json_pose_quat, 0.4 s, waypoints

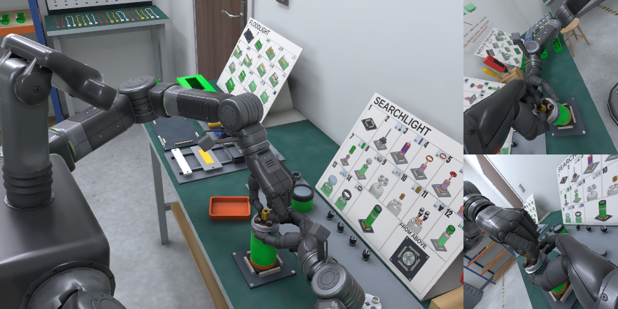R 466 -47 913, -40 88 -25, 91 42 2, 49, tips 19 16 124, 29 80 125, 5 80 126, -10 43 56, -22 42 51. L 466 -38 938, 0 1 -100, -13 99 1, 11, tips 17 -29 106, 18 -65 107, 7 -44 74, -10 -41 66, -21 -39 59. Base. Camera 33 -610 1533, 44 72 -53, 85 -52 0
{"right": {"position": [0.466, -0.047, 0.913], "rotation": [0.510, -0.421, -0.671, -0.337], "gripper": 0.049, "thumb": [0.019, 0.016, 0.124], "index": [0.029, 0.080, 0.125], "middle": [0.005, 0.080, 0.126], "ring": [-0.010, 0.043, 0.056], "little": [-0.022, 0.042, 0.051]}, "left": {"position": [0.466, -0.038, 0.938], "rotation": [0.001, -0.063, 0.998, 0.005], "gripper": 0.011, "thumb": [0.017, -0.029, 0.106], "index": [0.018, -0.065, 0.107], "middle": [0.007, -0.044, 0.074], "ring": [-0.010, -0.041, 0.066], "little": [-0.021, -0.039, 0.059]}, "base": [0.000, 0.000, 0.000]}

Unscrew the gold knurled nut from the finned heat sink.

{"right": {"position": [0.466, -0.048, 0.906], "rotation": [0.511, -0.426, -0.670, -0.328], "gripper": 0.034, "thumb": [0.021, 0.064, 0.105], "index": [0.021, 0.054, 0.119], "middle": [0.006, 0.054, 0.117], "ring": [-0.011, 0.043, 0.056]}, "left": {"position": [0.466, -0.040, 0.937], "rotation": [0.001, 0.336, 0.942, 0.004], "gripper": 0.003, "thumb": [0.017, -0.034, 0.106], "index": [0.018, -0.060, 0.107]}}
